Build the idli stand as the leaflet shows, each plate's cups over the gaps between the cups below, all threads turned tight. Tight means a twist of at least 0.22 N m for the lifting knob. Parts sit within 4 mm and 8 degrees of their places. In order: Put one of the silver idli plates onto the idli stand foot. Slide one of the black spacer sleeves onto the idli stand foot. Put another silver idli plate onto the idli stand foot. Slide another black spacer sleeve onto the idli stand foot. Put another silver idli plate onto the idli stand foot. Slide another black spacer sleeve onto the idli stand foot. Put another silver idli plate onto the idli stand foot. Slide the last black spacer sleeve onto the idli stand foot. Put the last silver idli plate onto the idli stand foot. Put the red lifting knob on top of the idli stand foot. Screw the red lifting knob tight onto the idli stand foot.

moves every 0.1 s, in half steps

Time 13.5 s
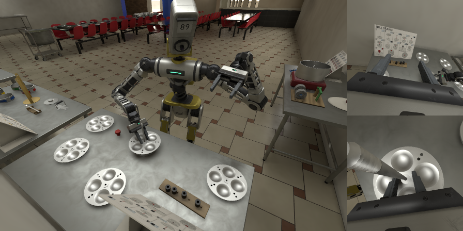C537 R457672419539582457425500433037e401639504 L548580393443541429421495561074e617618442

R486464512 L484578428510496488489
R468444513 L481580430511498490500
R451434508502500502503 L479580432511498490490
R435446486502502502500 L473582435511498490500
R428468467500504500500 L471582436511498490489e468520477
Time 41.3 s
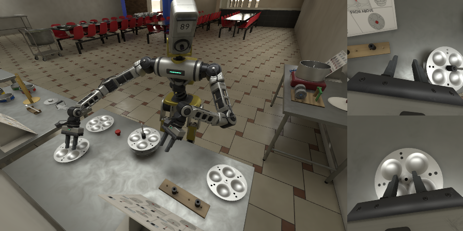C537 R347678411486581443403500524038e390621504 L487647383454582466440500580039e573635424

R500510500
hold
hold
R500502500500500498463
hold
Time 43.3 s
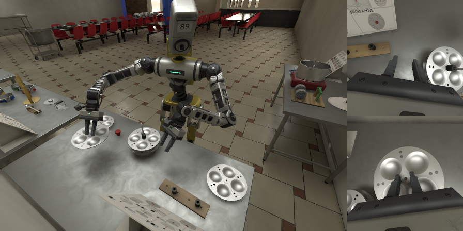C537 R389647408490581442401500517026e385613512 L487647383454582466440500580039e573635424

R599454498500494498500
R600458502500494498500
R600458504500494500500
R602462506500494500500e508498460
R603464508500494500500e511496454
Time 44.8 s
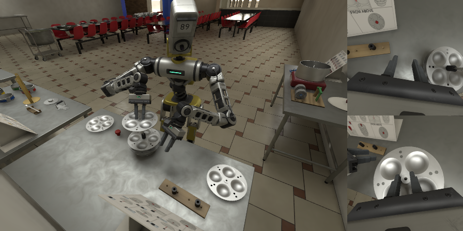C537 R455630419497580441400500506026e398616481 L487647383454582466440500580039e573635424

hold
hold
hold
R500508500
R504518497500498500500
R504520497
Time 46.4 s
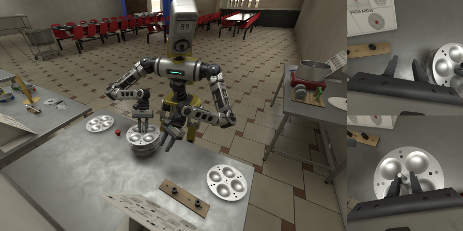C537 R456655419498580441400500505026e398627489 L487647383454582466440500580039e573635424

R500516500
R500506500
R500502500
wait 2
R500502500502500500511 L503510483500498500500
L508520462500494500497
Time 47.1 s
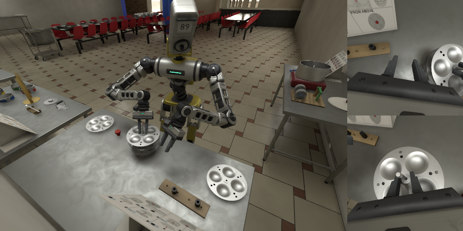C537 R456656419498580441400500505027e398628490 L487647383454582466440500580039e573635424

L516532437500482502500
L519540418498472502500
L520548412496468503500
R498498500 L520552412496468503500
R499486508 L523554417496468503500
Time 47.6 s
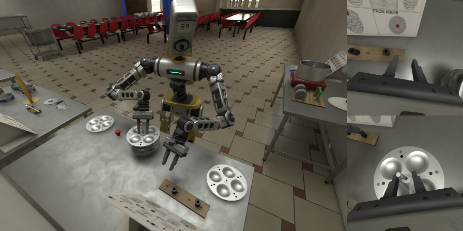C537 R456656419498581441400500505037e398627490 L492659362462581455423500564036e570636424

R499468518 L526552423496470501497
R495446531500502500500 L525546439498476500500
R482436537500506500500e480466503 L521538454498482500500
R450448530502514502500 L515528469498488500500
R418470517502522502503 L511520480498494500500
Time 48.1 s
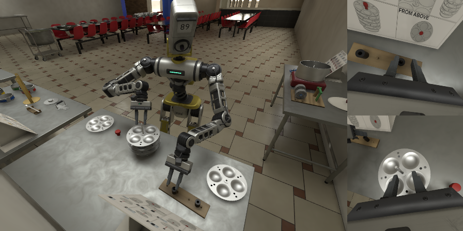C537 R451643426494581442400500510037e394621492 L498671347472580447412500548033e566637424

R402490508504526499500 L506510489
R399504502504528499500
R405512501504528499500
R413516500502524500500
R427518502502520500500
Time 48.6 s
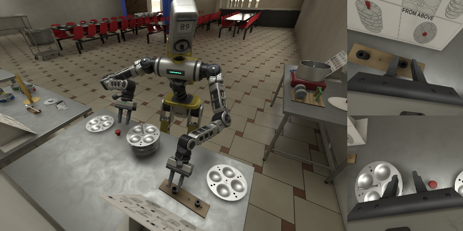C537 R425644427481583447406500533040e387616506 L499672345472580447412500547033e566637424

R443518501502514500500
R460514502500508500500
R472512502500504500500
R486506500
hold
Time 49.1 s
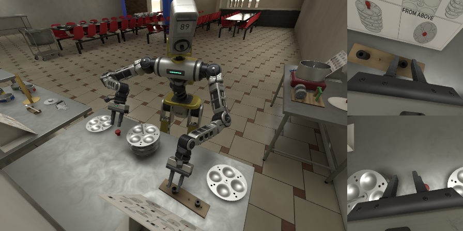C537 R415648428478583449408500540040e385614513 L499672345472580447412500547033e566637424

R500500500
hold
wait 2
L500510498
L500518498
L500520500
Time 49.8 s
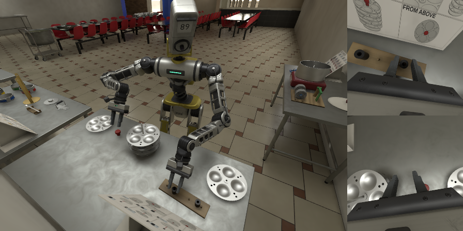C537 R415648428478583449408500540040e385614513 L499674345472580447412500547033e566637424

L500514500
L500510500
L500508500
hold
hold
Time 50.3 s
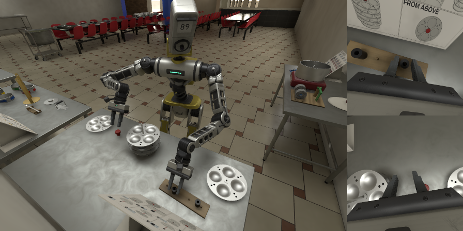C537 R415648428478583449408500540040e385614513 L499676345472580447412500547033e566638425

L500500500500500500467
hold
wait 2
L500496500
L500478502
L495456509
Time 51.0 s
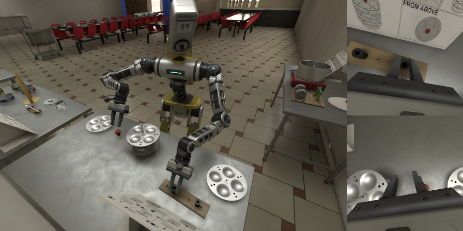C537 R415648427478583449408500540040e385614513 L499675345472580447412500547023e566638425

L479440534500504500500
L463436561500512500500
L452440579500518500500
L447446586502522500500
L443450588502524500500e486504502
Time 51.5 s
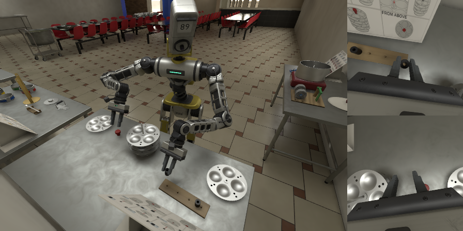C537 R415648428478583449408500540040e385614513 L491660359467579449416500555023e567637424

L443450588500524500500
L444454590500524500500
L444454590502526500500
L444456590502526500500
L444456592500524500500
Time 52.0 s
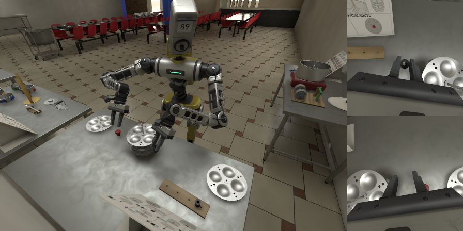C537 R415648427478583449408500540040e385614513 L474646385455580459433500574023e560636423

L444456592500524500500
L444456590500524500500
L443458588500524502500e450480492
L447462586502522500500e456472489
R500500500 L459468571502516500500e458474493
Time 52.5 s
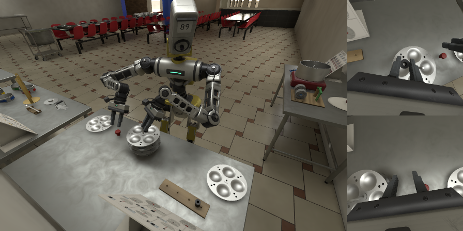C537 R415648428478583449408500540040e385614513 L460635409448580470450500587023e548632422

L466474554500510500500e466474491
L476484538e480472487
L484488527e487480492
L492494515e492494499
Le498498500
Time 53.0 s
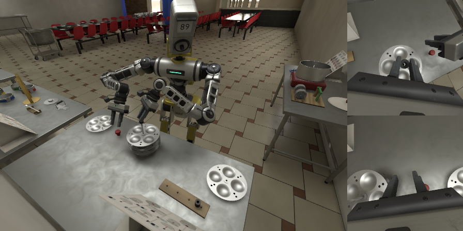C537 R415648427478583449408500540040e385614513 L454630419446580472454500589023e542626420

hold
L500500498
hold
L500504498
L499508496
L500512498
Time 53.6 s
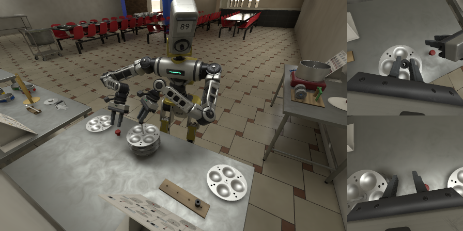C537 R415648428478583449408500540040e385614513 L454631419446580472454500589023e542626420

L500516500
L500530500
L500546500
L500562500
L500570500
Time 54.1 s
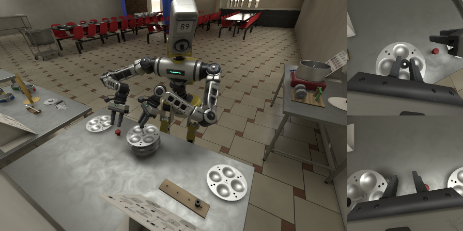C537 R415648428478583449408500540040e385614513 L454641419447580472454500589023e546631422

L500558498
L498540500
L500526500
L500516500
hold
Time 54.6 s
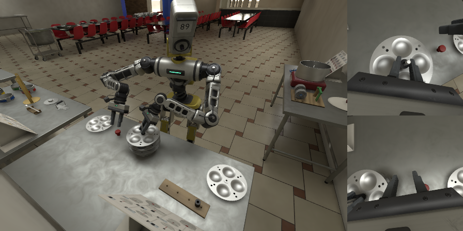C537 R415648428478583449408500540040e385614513 L454651419446580472454500589023e549636424

L500502500
hold
hold
R483486493500506500500 L500502500500500500511
R465472485500514500500
R455464483500518500500
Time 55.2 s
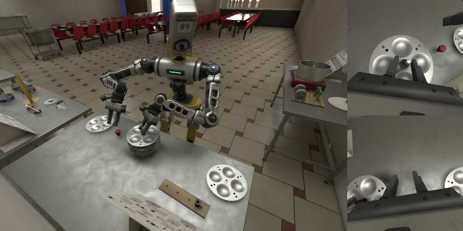C537 R410644426475583451411500546040e385613512 L454652419446580472454500589034e549636424

R453462485498520500500
R458472489498516500500
R466482489500510500500 L500496500
R481492493 L509482505
R493498497500502500500 L522464509
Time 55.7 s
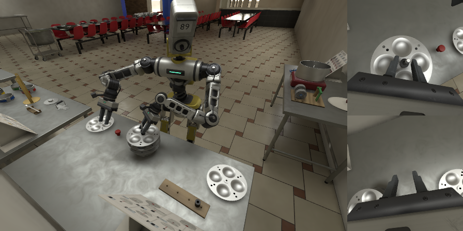C537 R402638423470583453416500555040e385611510 L454650419446580472454500589034e549635424

L535456506
L546460499502498500500
L565482475502492500500
L579504453500484500500
L588520441500474498500
